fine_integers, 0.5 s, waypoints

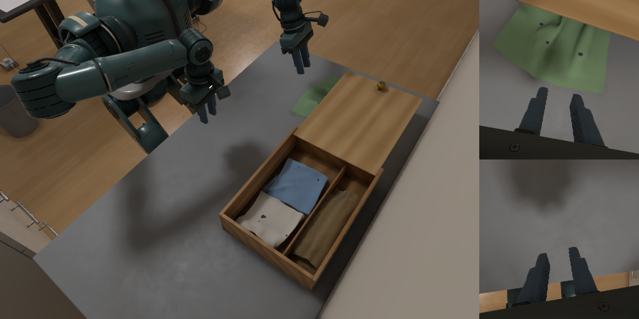R 374 -135 132, -1 0 -100, 5 -100 -1, 26. L 462 208 106, 34 1 -94, 7 -100 1, 30. Base. Camera 840 -531 739, -40 43 -80, 79 62 -6
37368,-13528,13237,-31355,-838,207,2608,46193,20806,10557,-30921,-1041,-5424,2992,0,0,0

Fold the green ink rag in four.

37327,-13519,13260,-31349,-836,200,2608,46280,18717,10642,-30930,-1044,-5439,2992,-101,2063,0
